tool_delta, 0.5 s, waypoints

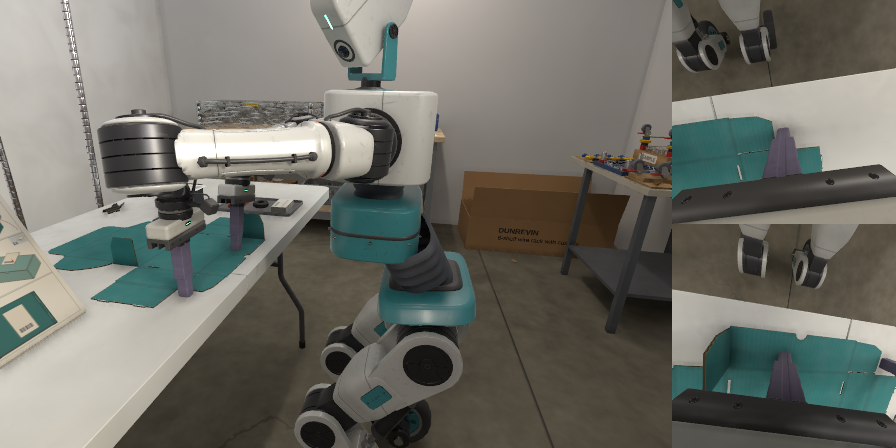R -264 402 948, -5 98 -20, -20 -20 -96, 0. L -313 405 711, 0 100 -1, -21 -1 -98, 0. Base. Camera 1157, 1 33 94, 100 -2 0

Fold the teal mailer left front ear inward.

R500498509499500500500 L499483497501500500500 B500500500
